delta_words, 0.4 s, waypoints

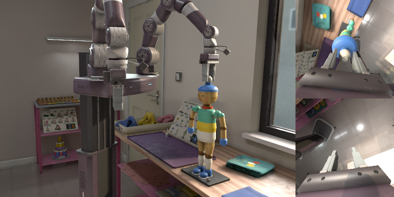R -100 159 883, 0 100 0, 19 0 -98, 45. L 302 98 1318, 0 100 0, -74 0 -67, 46. Base. Camera 606, 0 15 99, 100 -1 0

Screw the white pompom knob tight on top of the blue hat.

R right 0 L right 0 ccw 5 close 21 B500500500
